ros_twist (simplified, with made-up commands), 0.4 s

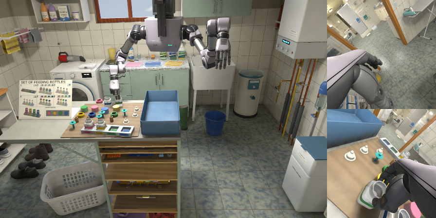R 326 -336 95, 0 0 -100, 94 34 -1, 38, tips 15 20 124, 23 73 125, 5 72 125, -12 42 56, -28 40 51. L 592 425 471, 0 0 -100, -100 0 0, 96, tips 15 12 123, 26 -105 124, 5 -106 125, -16 -106 122, -40 -102 103. Base. Camera 1881 377 851, -86 -19 -47, -20 98 -3

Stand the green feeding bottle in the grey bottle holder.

right_twist: {linear: {x: 0.000, y: 0.000, z: 0.001}, angular: {x: 0.00, y: 0.00, z: 0.00}}
right_gripper: {position: 0.022}
right_thumb: {thumb_x: 0.000, thumb_y: 0.000, thumb_z: 0.000}
right_index: {index_x: 0.000, index_y: 0.000, index_z: 0.000}
right_middle: {middle_x: 0.000, middle_y: 0.000, middle_z: 0.000}
right_ring: {ring_x: 0.000, ring_y: 0.000, ring_z: 0.000}
right_little: {little_x: 0.000, little_y: 0.000, little_z: 0.000}
left_twist: {linear: {x: 0.000, y: 0.000, z: 0.000}, angular: {x: 0.00, y: 0.00, z: 0.00}}
left_gripper: {position: 0.096}
left_thumb: {thumb_x: 0.000, thumb_y: 0.000, thumb_z: 0.000}
left_index: {index_x: 0.000, index_y: 0.000, index_z: 0.000}
left_middle: {middle_x: 0.000, middle_y: 0.000, middle_z: 0.000}
left_ring: {ring_x: 0.000, ring_y: 0.000, ring_z: 0.000}
left_little: {little_x: 0.000, little_y: 0.000, little_z: 0.000}
cmd_vel: {linear: {x: -0.012, y: -0.011}, angular: {z: 0.038}}
